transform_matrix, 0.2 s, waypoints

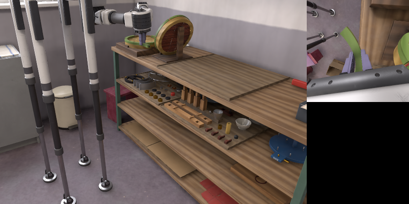R 532 -64 956, 0 0 -100, 98 22 0, 19. Base. Camera -493 -1452 1365, 57 70 -44, 78 -62 2
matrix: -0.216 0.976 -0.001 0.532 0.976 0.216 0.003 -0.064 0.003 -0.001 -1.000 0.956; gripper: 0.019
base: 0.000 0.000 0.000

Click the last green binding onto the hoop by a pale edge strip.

matrix: -0.317 0.948 -0.001 0.536 0.948 0.317 0.002 0.004 0.003 -0.001 -1.000 0.956; gripper: 0.010
